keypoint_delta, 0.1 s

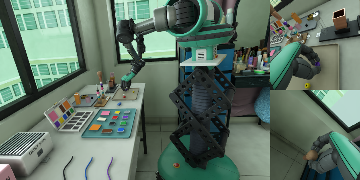R 29 207 1447, 1 100 2, 9 -2 100, 26, tips 14 25 124, 23 66 125, 6 66 125, -10 43 56, -22 42 51. L -97 388 1113, -8 99 7, 91 4 41, 9, tips 15 -36 124, 24 -61 126, 6 -58 125, -10 -40 63, -21 -39 57. Base. Camera 414, -3 34 94, 100 8 0

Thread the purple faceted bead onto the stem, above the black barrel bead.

R500500500501499514499499485t501511497i499496499m500495498r500500500l500500500 L488465484491500496507501502t500493498i499505499m500504498r500500498l501499498
